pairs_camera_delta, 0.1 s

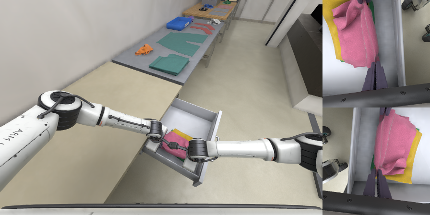R 149 277 633, 8 51 86, 47 -78 42, 7. L -7 221 697, 8 51 85, -47 78 -42, 3. Base. Head 0 50. Camera 1373, 0 -64 -77

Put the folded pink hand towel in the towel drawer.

R: position x=-2 y=+4 z=-2 rotation rx=-0.8 ry=+0.0 rz=+0.0 grip=+4 | L: position x=-3 y=+3 z=-2 rotation rx=-0.5 ry=-0.2 rz=+0.2 grip=+15 | base forward=+0 left=+0 turn_left=+0.0
